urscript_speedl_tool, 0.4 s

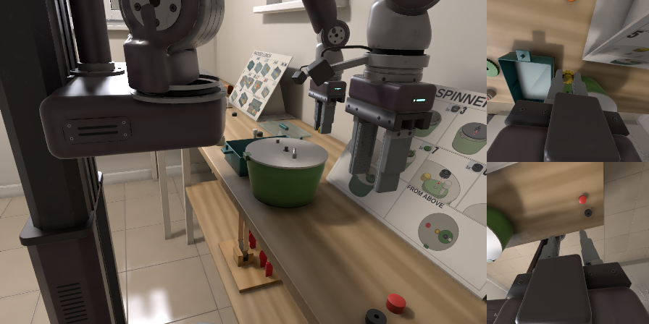R 176 173 378, 1 100 0, 27 0 -96, 45. L 212 231 786, 2 100 0, 28 0 -96, 21. Base. Camera 364, 1 39 92, 100 -2 0

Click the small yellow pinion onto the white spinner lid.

speedl(in_tool([0.000, 0.001, 0.000, 0.00, 0.00, 0.00]), a=5) # right
rq_move(132) # right
speedl(in_tool([-0.200, 0.117, -0.048, 0.01, 0.00, 0.03]), a=5) # left
rq_move(254) # left
set_base([0.000, 0.000, 0.000])
